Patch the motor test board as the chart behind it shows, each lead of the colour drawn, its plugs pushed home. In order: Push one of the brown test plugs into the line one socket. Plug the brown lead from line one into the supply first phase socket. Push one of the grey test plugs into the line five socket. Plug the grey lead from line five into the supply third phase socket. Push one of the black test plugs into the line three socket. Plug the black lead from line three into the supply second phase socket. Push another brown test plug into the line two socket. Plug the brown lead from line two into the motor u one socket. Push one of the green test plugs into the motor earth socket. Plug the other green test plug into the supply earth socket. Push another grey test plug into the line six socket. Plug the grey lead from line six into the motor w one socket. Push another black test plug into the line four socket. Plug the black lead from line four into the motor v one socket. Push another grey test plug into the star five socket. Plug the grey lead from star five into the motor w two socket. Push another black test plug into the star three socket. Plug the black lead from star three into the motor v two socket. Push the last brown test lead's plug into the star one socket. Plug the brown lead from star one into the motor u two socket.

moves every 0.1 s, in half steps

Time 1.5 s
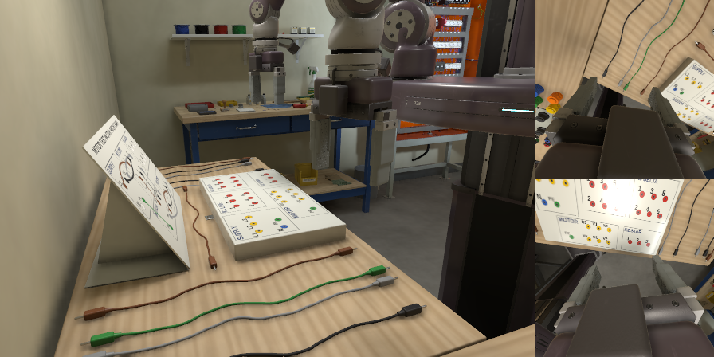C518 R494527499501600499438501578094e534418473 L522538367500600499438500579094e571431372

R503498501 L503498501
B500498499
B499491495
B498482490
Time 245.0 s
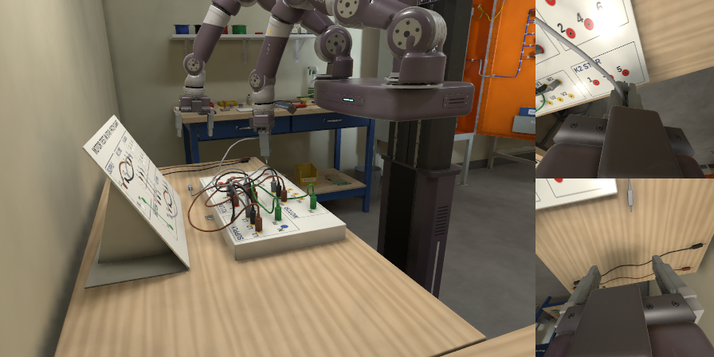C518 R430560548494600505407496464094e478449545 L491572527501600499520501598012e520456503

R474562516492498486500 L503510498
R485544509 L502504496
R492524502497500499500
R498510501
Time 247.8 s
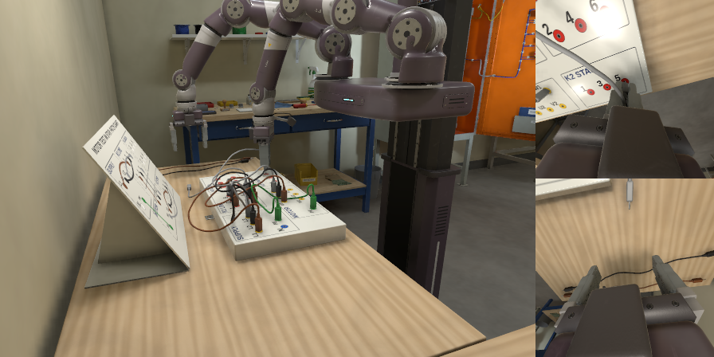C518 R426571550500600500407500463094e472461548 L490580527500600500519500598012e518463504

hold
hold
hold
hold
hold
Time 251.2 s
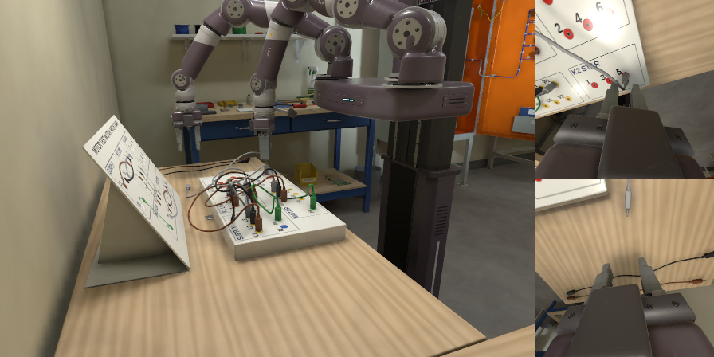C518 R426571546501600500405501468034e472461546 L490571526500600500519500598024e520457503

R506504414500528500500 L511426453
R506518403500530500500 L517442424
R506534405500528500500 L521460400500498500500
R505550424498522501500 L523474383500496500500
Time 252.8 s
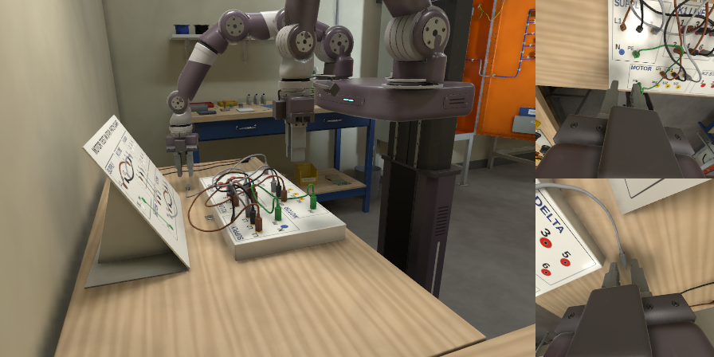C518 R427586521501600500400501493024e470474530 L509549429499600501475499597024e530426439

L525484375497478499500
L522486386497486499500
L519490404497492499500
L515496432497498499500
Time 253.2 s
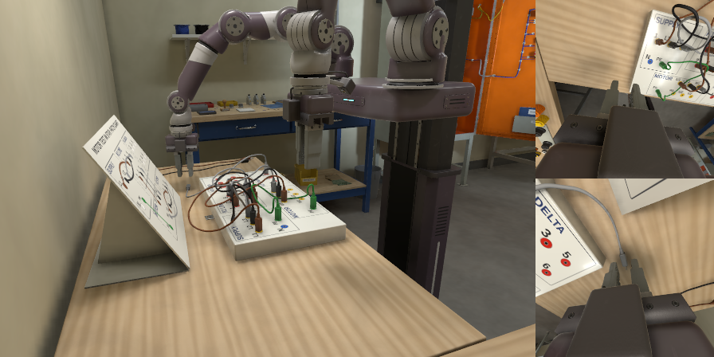C518 R427586521501600500400501493024e470474530 L513547409499600501466499594024e536426426

L510498459497502499500
L506498482
hold
hold
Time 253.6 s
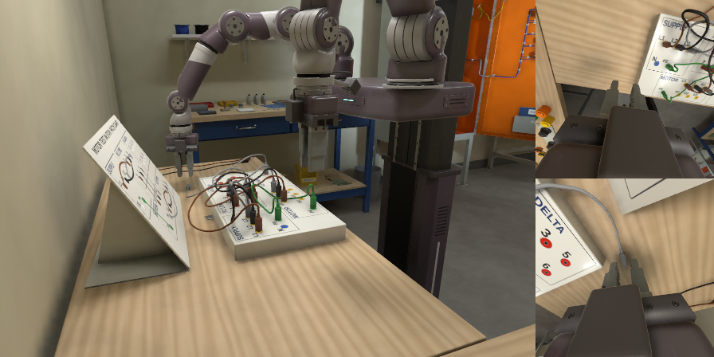C518 R427586521501600500400501493024e470474530 L514547404500600500467500594024e538426423

hold
hold
L501500502
R501498502 L499502503
hold
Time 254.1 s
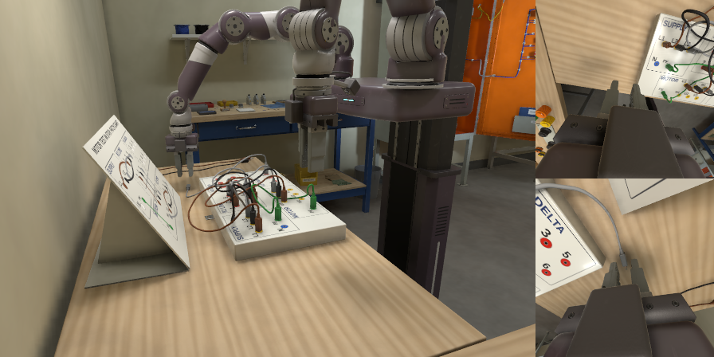C518 R427586521501600500400501493024e470474530 L514547404500600500467500594024e537426423

hold
hold
R502504508500500500506
R503510517
R502520527500498500500
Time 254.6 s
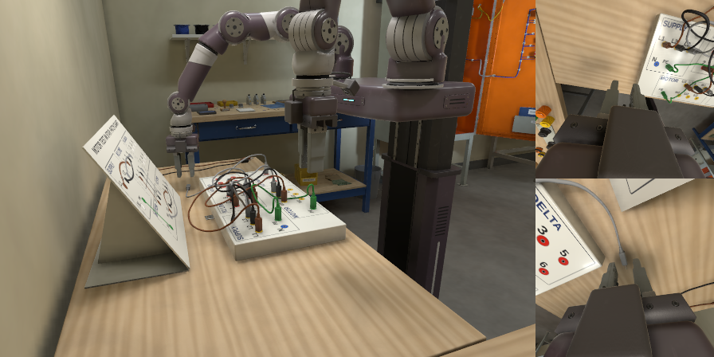C518 R427586522501600500400501493030e470475531 L514547404500600500467500594024e537427423

R503528531500496500500
R502532527
R502530515
R502526508
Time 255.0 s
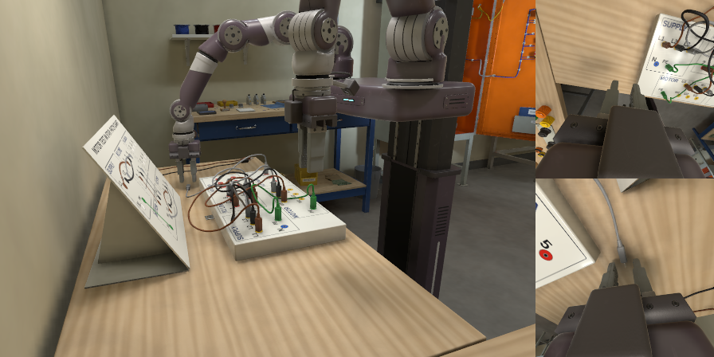C518 R427593527501600500400501491030e469481534 L513547404500600500467500594024e537427423

R502524503
R501518502
R503510501
R502504499
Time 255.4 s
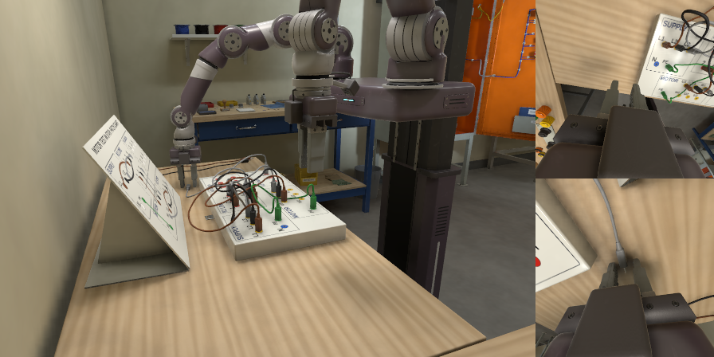C518 R427598528501600500400501491030e469485534 L513547404500600500467500594024e537427423

R502500499
hold
R501498502500500500470
hold
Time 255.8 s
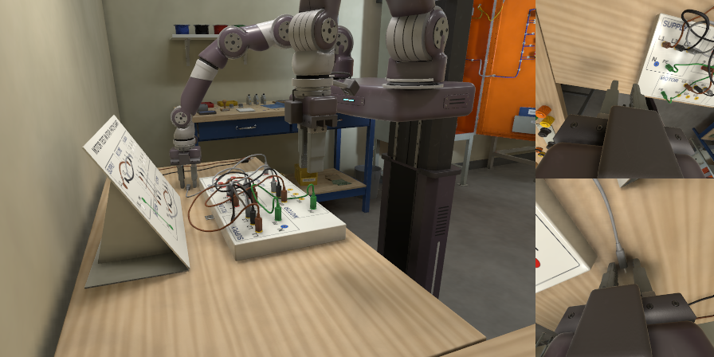C518 R427598528501600500400501491022e469485534 L513547404500600500467500594024e537427423

hold
hold
hold
hold
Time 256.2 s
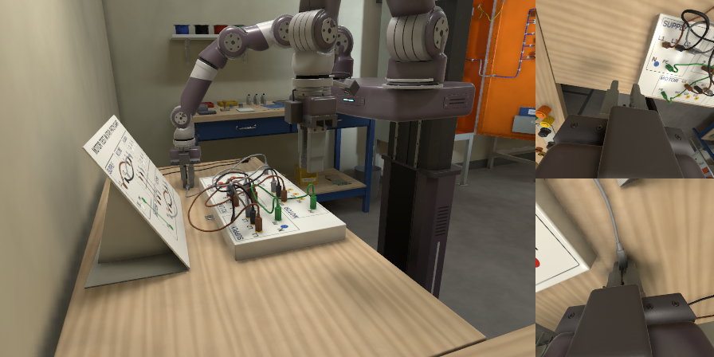C518 R427598528501600500400501491012e469485534 L513547404500600500467500594024e537427423

R502486499 L500496512503502501516
R503472501502498503500 L496492528507506500500
R504448500506498510500 L490486553513510502500
R511426498510498517500 L485480575517514501500
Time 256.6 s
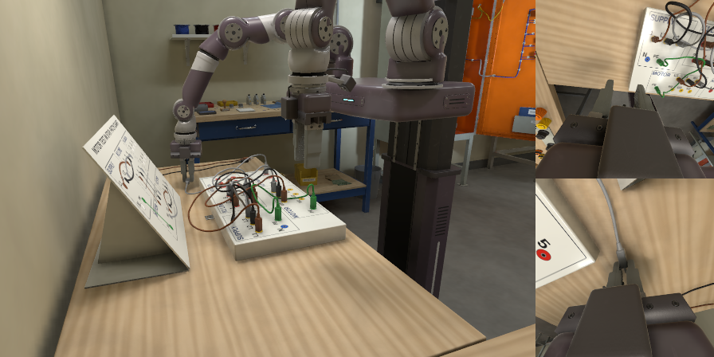C518 R427592528497600502400498491012e469478533 L512546410500600505471495596040e537426426

R524412490510496524500 L481476596523518503500
R540410481506494529500 L478474607527522502500
R558414469491492527500 L477472612528524504500
R573418458479492522500 L475470613528522504500
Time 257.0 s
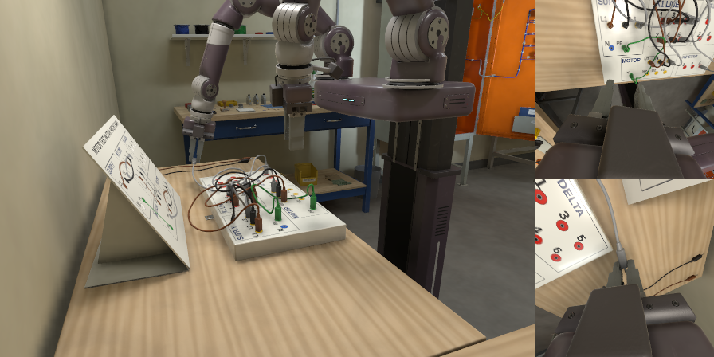C518 R436572523476597501404476487012e479456530 L507540434501597524488477596040e536423434

R582424455467496515500 L476470615530522503500
R586426452460498511500 L478470614530522503500
R589434450454500505500 L475470613530522503500
R594442447451500500500 L474470612529522501500
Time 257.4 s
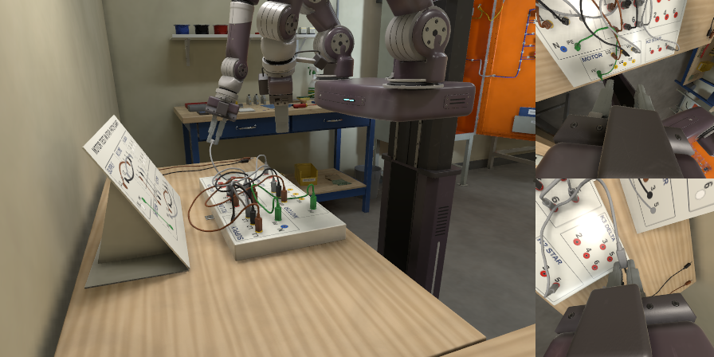C518 R453557513468591474406466495012e490439532 L501534458505591542503458591040e533422442

R602456445446502493500 L477472608527522502500
R606470443442504486500 L480478601525520503500
R610482442441504480500 L480494587521514504500
R612490441442506474500 L480508571515510502500
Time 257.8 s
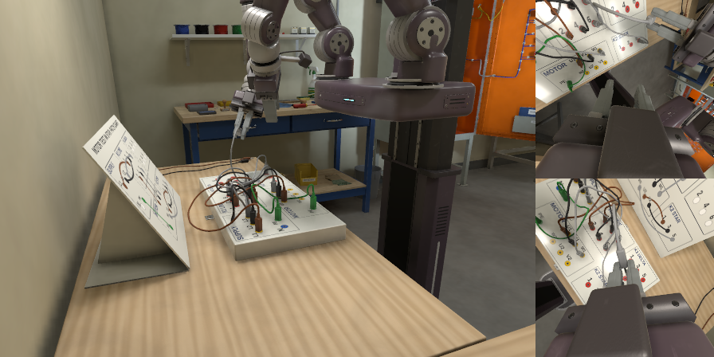C518 R476551501475577441403477510012e492436535 L497532477510584554515445582040e529425449

R600492446446506472500 L484520550
R587494454453506473500 L486526532
R563494469463506478500 L491522520503500501500
R540496481477504486500 L495512510
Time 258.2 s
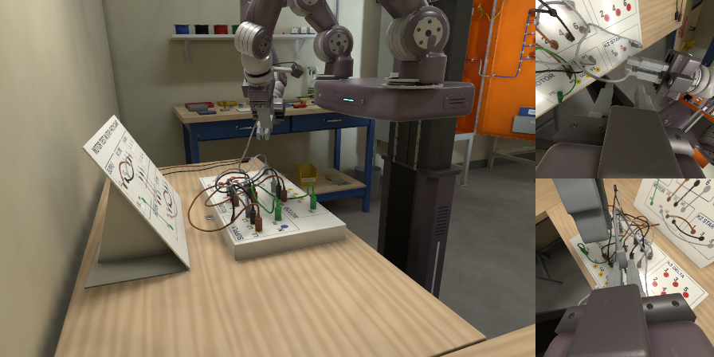C518 R491549493484560422402499519012e485446536 L493536484511582556516443580040e523429453

R522498489489502493500 L499504505
hold
hold
hold
hold
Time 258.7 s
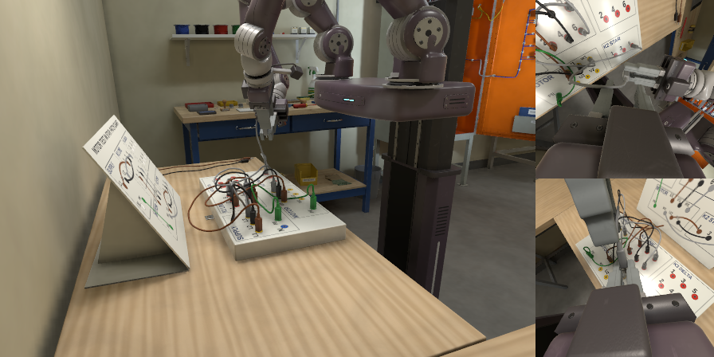C518 R493549492485558420402501520012e484449536 L493537484511582556516443580040e522430453

L500506504
L499512510
L496520516499500498500
L493526523
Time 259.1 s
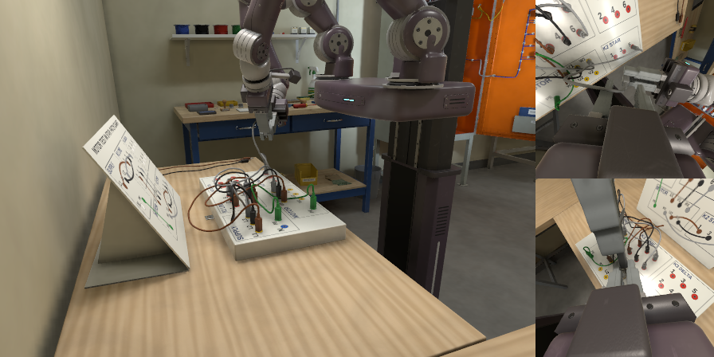C518 R493549492485558420402501520012e484449536 L492540486511582556516443581040e520432454

L493528523502502499500
L497524518
L500516512
L502508508
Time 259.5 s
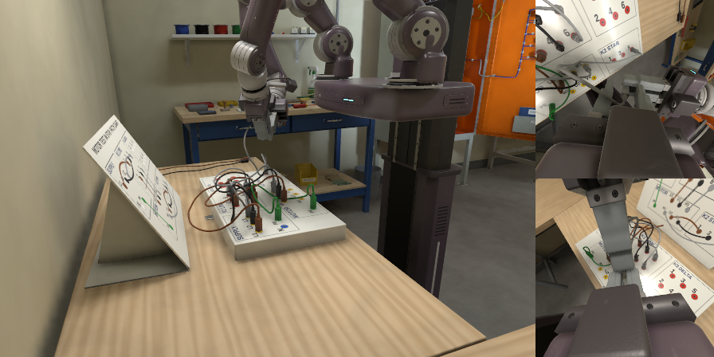C518 R493550492485558420402501520012e484449536 L491545490513582556516442580040e516436457

hold
hold
L502500499500500500460
hold
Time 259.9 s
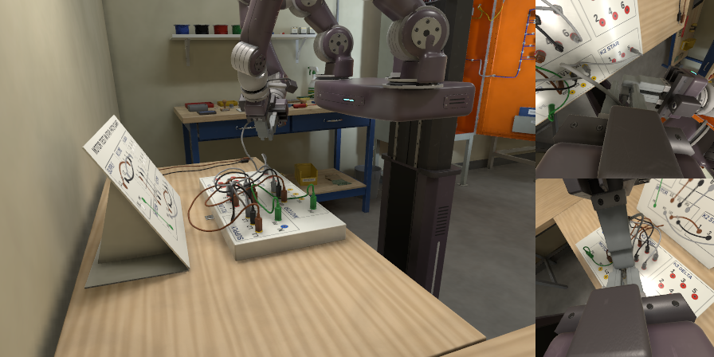C518 R493550492485558420402501520012e484449536 L491545491513581557516442580012e516437457

hold
hold
hold
hold
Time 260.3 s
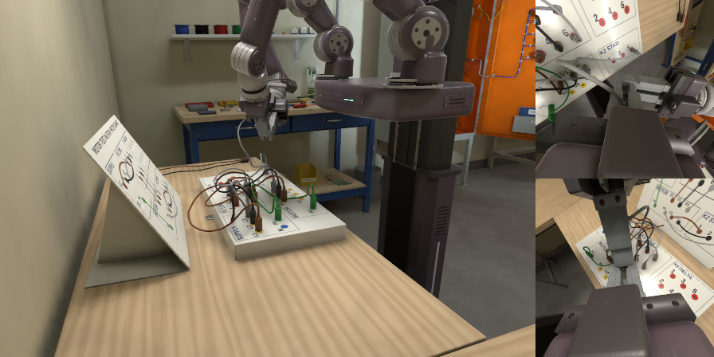C518 R493550492485558420402501520012e484449536 L491545491513581557516442580012e516437457

hold
R503498501500500500518
hold
L503498501
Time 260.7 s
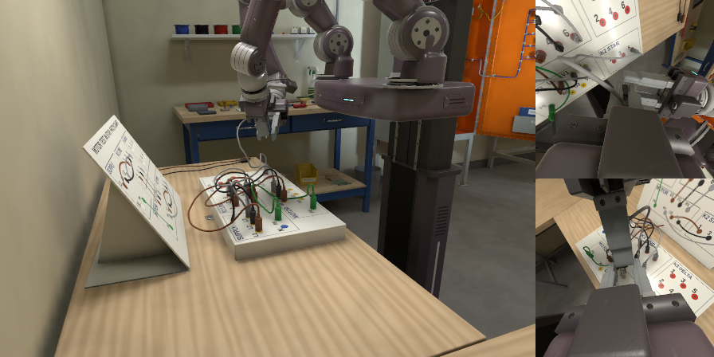C518 R493550492485558420402501520030e484449536 L491545491512582556516442580012e516437457

hold
R503494505
R506488513
R505484532503502501500 L507502496496498500500
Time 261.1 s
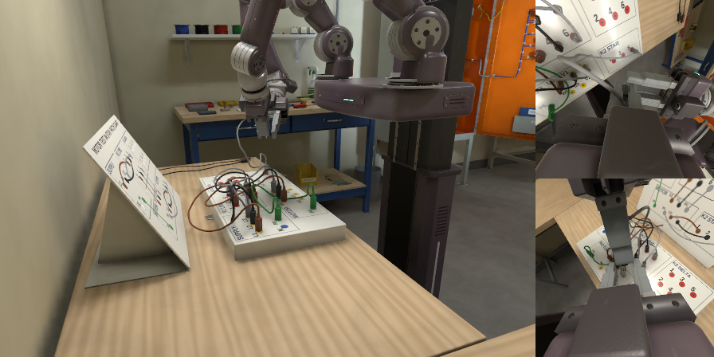C518 R493548494485558420402501520030e484448538 L491545491512582556516442580012e516437457

R499484557512506500500 L514506489489498502500
R493494584523512500500e541448564 L528516476479498504500
R483506606537520499500e563442558 L546528460464498506500e511494507
R473520622547524497500e562446544 L559538447451498509500
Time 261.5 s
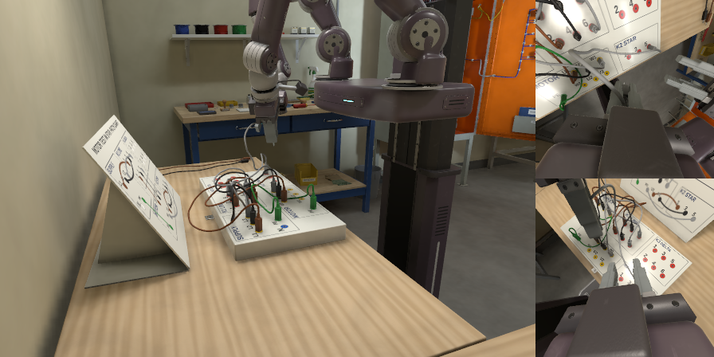C518 R491548510479570431404498528030e492439551 L496549486510589544516455588012e519434459

R467530630553526496500 L566542436443500514500
R465536634555528490500 L564550435444504515500
R465534634553530487500 L553552444451508516500
R466532636548532483500 L541554456462506511500
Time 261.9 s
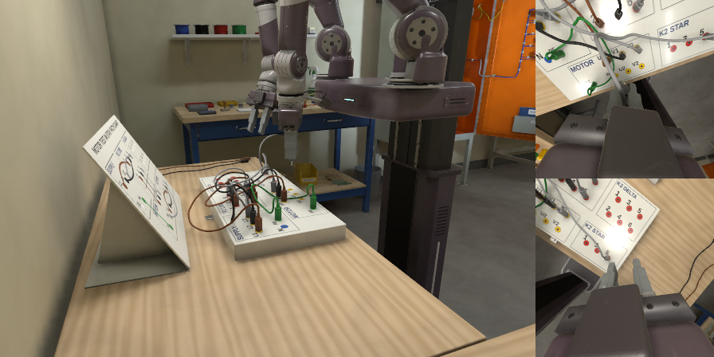C518 R483555541474592470412490545030e499433557 L509561473499600505521495598012e522434467

R469530634543532478500 L534556468477502505500
R471528633538534477494 L525554480490498499500
R470528631531538479500 L517548490500496496500
R470528628524542478500 L511536495502496496500
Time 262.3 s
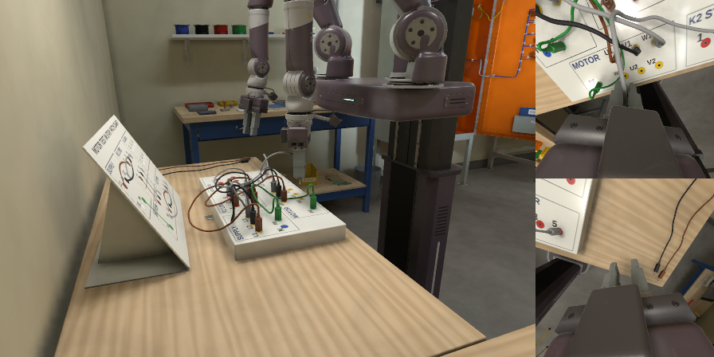C518 R476562568485599497424490564024e497436564 L513572470500600499520501598012e521444469

R471528625518544480500 L505522497
R471534618510544482500 L502510499
R473548605503542486500 L502504499
R478564586497536490500
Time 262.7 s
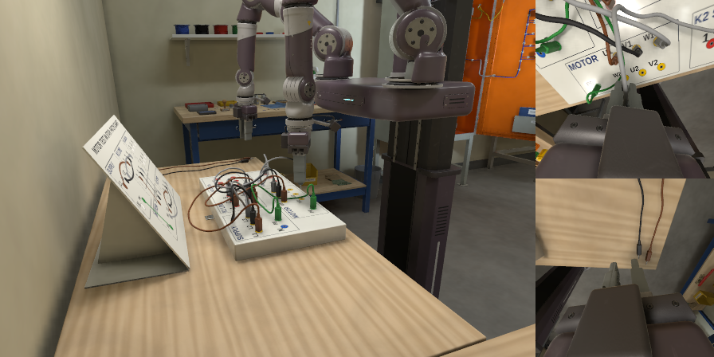C518 R471573591499600504445496584024e487445578 L513574469501600499519501598012e521448468

R482570563491528494500
R489562540493518497500
R495544522497510499500
R497524511
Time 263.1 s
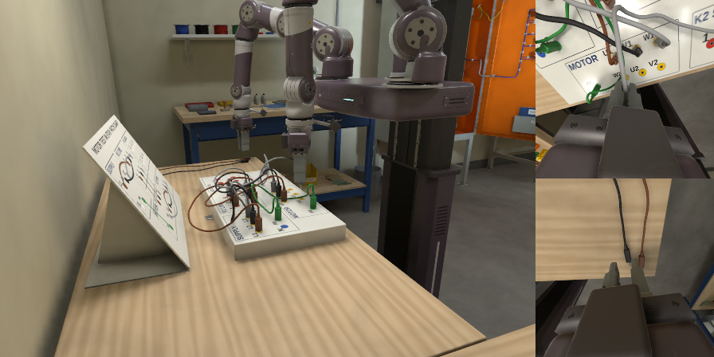C518 R468584598502600499455501589024e484459587 L514574469501600499519501598012e522448468

R499510503
hold
hold
R502498499
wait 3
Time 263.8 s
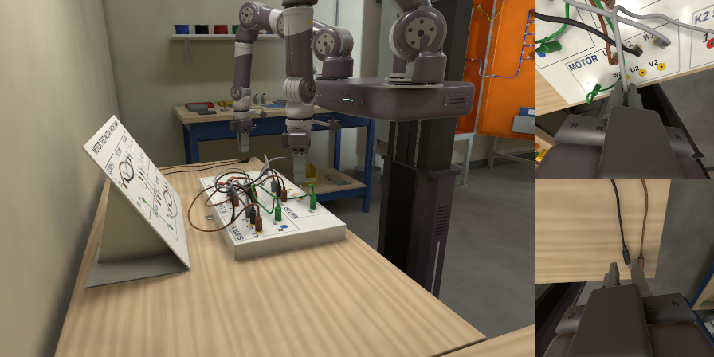C518 R468585599501600500455501590024e484460588 L514574469501600499519501598012e521448468

hold
L503498498
L505498497
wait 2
L502500499
hold
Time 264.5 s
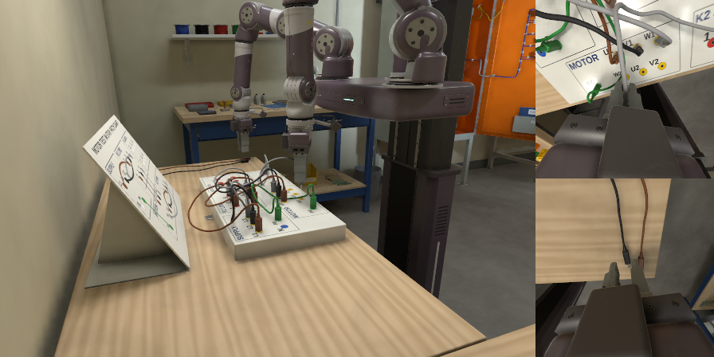C518 R468585599501600500455501590024e484460588 L514574469501600499519501598012e522448468

hold
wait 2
R508506502500500500496 L504512500
R516516507 L505524501503500501500
R522528513 L505526501
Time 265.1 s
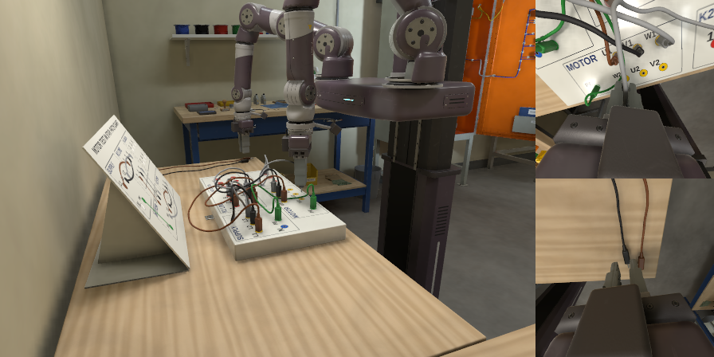C518 R469586599501600500455501589020e484462589 L514576469501600499520501598012e522451468

R523536514 L504522500
R515538510501498502500 L502518499500500500500
R508534505 L499514498
R503524501 L499510498
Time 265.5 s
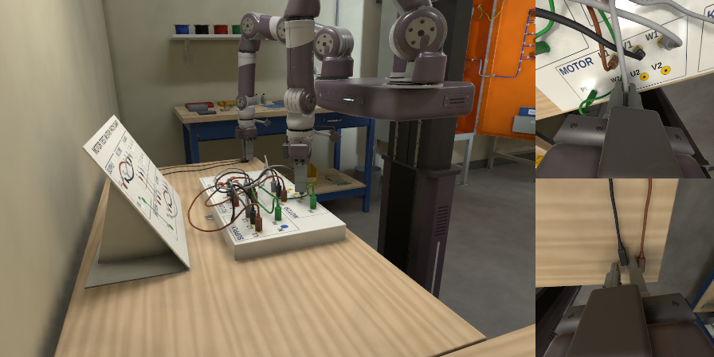C518 R472595602501600500455501589020e484469592 L514581470501600500520500598012e522455467

R503514498500500500500 L502506499
R501504497
hold
R502498499
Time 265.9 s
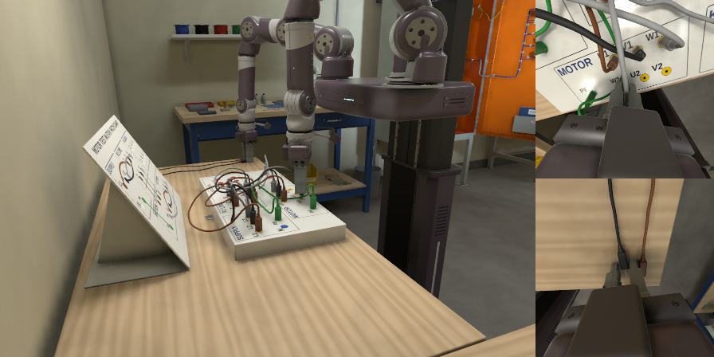C518 R472597602501600500455501589020e484471593 L514582470501600500520500598012e522456467

hold
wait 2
L502510499
L503518498
L503522498
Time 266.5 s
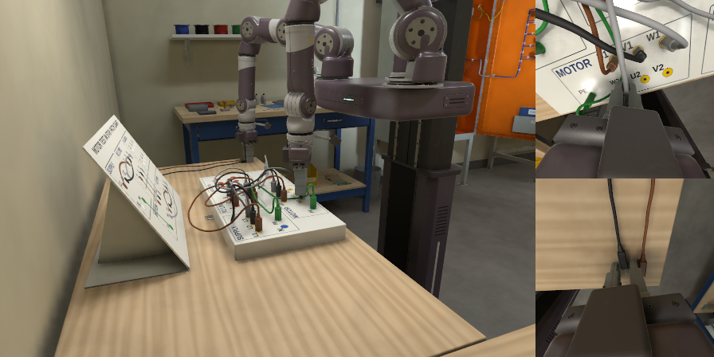C518 R473597602501600500455501589020e484471593 L514583470501600500520500598012e522457468

L503520498
L502522499
hold
L502516499
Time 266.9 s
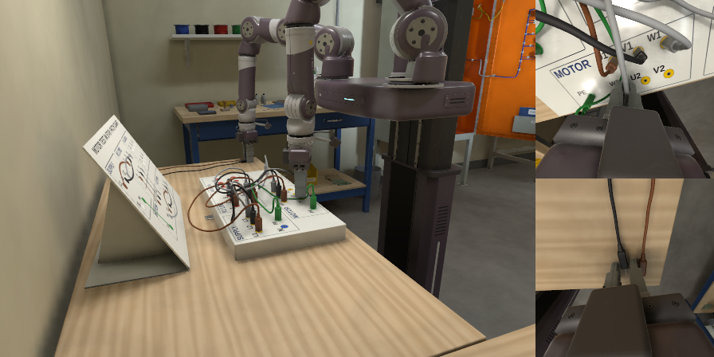C518 R473597602501600500455501589020e484471593 L514585470501600500520500598012e522458468

hold
hold
R499498498500500500480 L503508498
L503500498
L503498498
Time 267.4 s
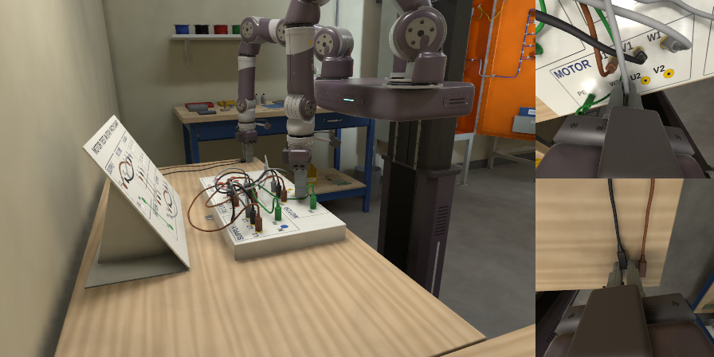C518 R472597602501600499455501589012e484471593 L514585470501600500519500598012e522458468

hold
hold
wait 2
L503498498500500500512
hold
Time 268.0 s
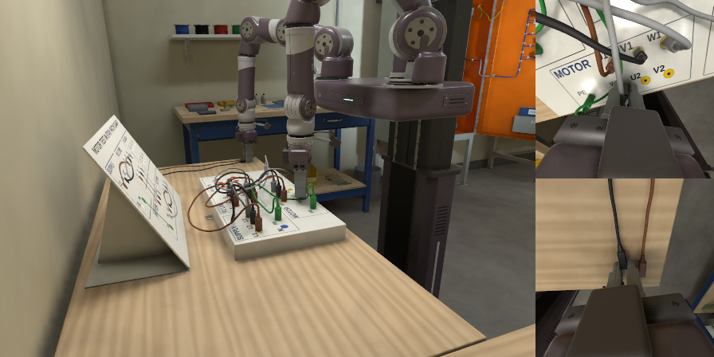C518 R472597602501600499455501589012e484471593 L514585470501600500519500598024e523458468

hold
L502498499
R502492499 L502496499
R503482498502500499500 L502492499
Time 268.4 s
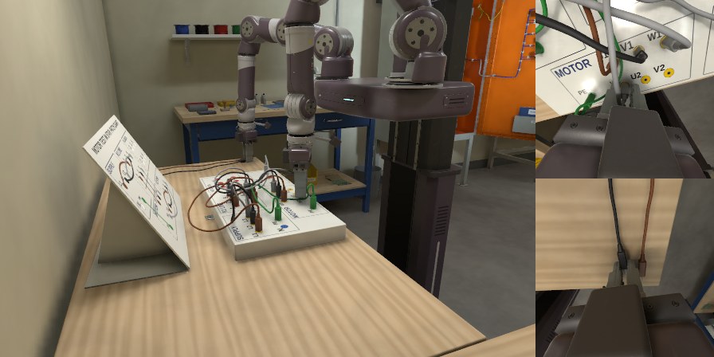C518 R472596602501600500455501589012e484471593 L514584470501600500519500598024e522458468

R503462498504494500500 L502482499
R503440498507488503500 L502470499
R508422493509482511500 L503460498
R511408484506478522500 L503454498
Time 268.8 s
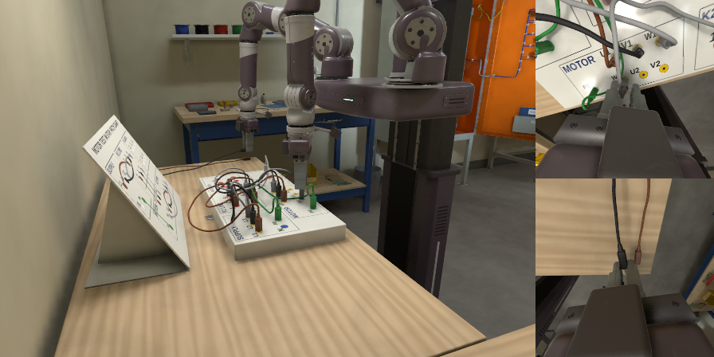C518 R473583601495600504446494584012e486460590 L514577469501600500520500598024e523452467

R514402477501478532500 L502450499
R518402468489484544500 L502450499
R520402460476488550500 L501450502502500499500
R520398455466490549500 L496450505506500499500
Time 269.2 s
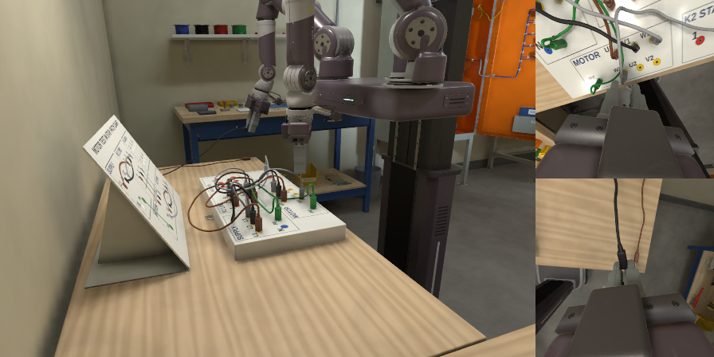C518 R475562595464593494441483579012e500441591 L514566470501600501520499598024e523441467

R520396453458486542500 L490450506512500497516
R522396451454480535500 L482448509520500497500
R527400448453472526500 L477446509525500494500
R531408446458464519500 L476446510527500495500
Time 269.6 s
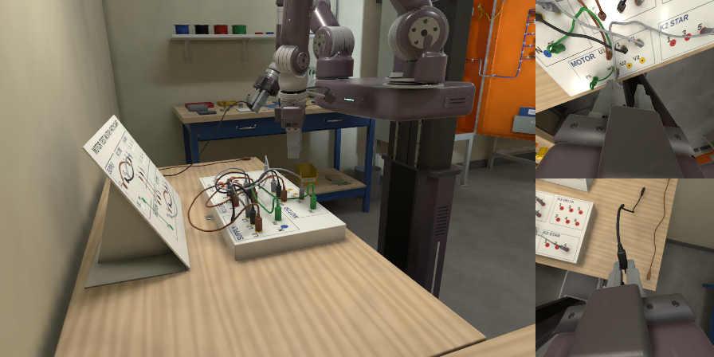C518 R480540585448576460432493573012e517430594 L510555472504599515520484597040e525432462

R529428436466460509500 L474446511527500495500
R525454422474460504500 L472446512527500495500
R521482403485466502500 L472444512527500495500
R515506386490474503500 L472444512527500495500
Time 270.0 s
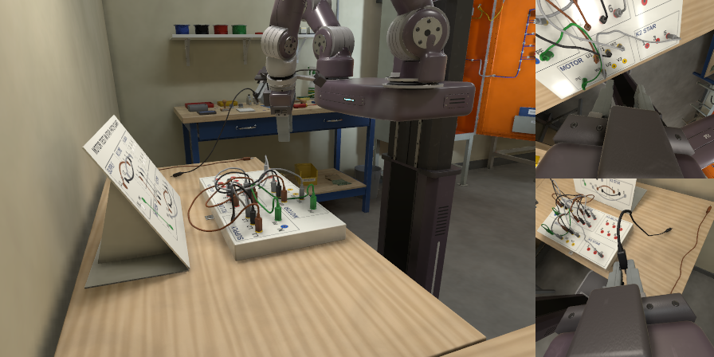C518 R485533567460566437416500554012e519427590 L504543475507594534519465592040e529427455

R511522376492480502500 L474444511527500495500
R512528373494482501500 L474444511527500495500
R513528375497482502500 L475450513525500494500
R515526374497482502500 L478462514523500495500
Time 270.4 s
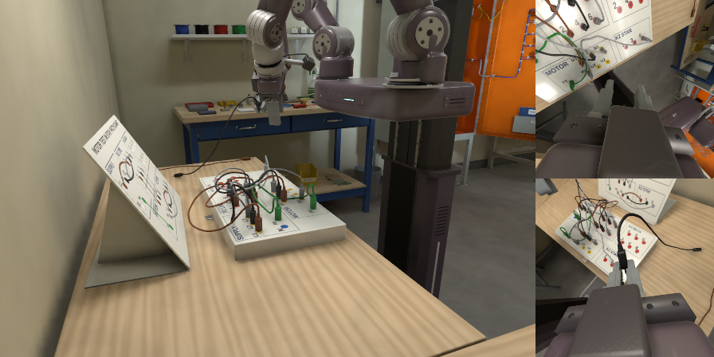C518 R487538544468563430410502543012e506432586 L499534477510587549517450585040e530425452

R515526374495484503500 L481480514517500497500
R515528374495484503500 L486498516511500498500
R515528374497484502500 L490512518
R515528374497482502500 L492518517
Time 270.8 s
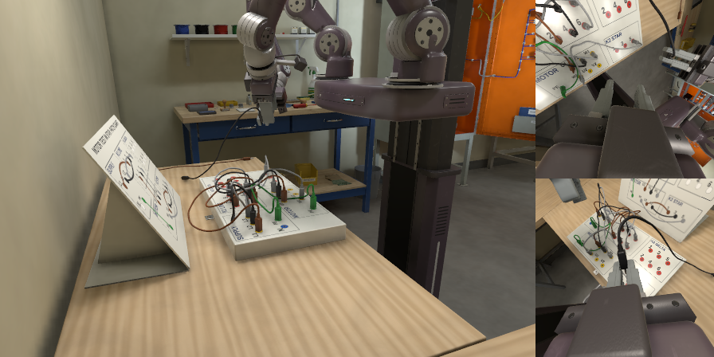C518 R490543517476561424405502532012e488441568 L495532480511582556516443581040e527427451

R514526381495484503500 L493520516
R514522393495486503500 L495518515
R513518417498488504500 L497514511
R507512446499492503500 L498508508
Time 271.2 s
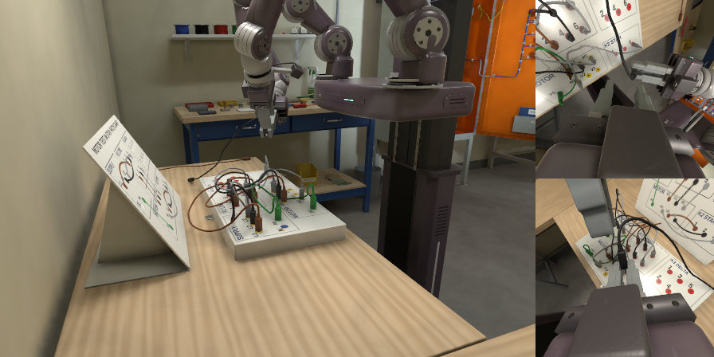C518 R493548494485558420402501520012e479449541 L494537484511582556516443581040e524430453

R504506472 L499504505
R503502489
R501502497
Re537492508
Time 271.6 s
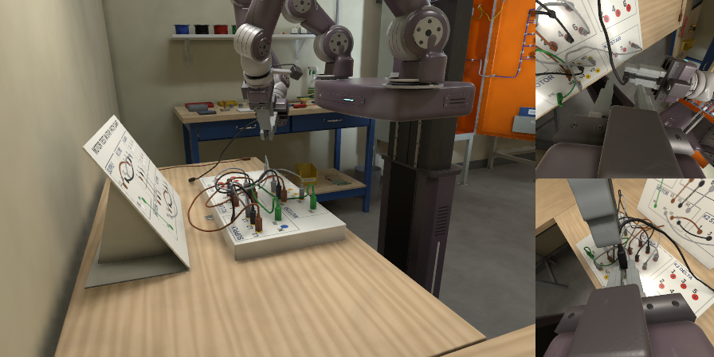C518 R493549492485558420402501520012e479450535 L493537484511582556516443581040e523431453

Re538488509
Re538488509
Re538488509
Re538488509
Re538488509
Re538488509
Re538488509
Re538490509
R503500501
Re538492509
Re538490509
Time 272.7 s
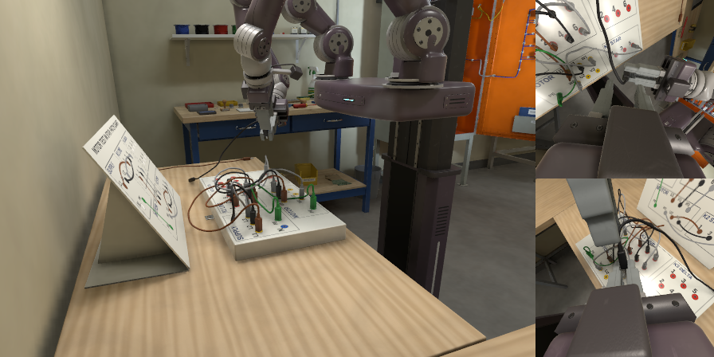C518 R493550492485558420402501520012e479451535 L493537484511582556516443581040e523431453

Re538488509
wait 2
L502504503
L499512510
L497522518
L495528522502500499500
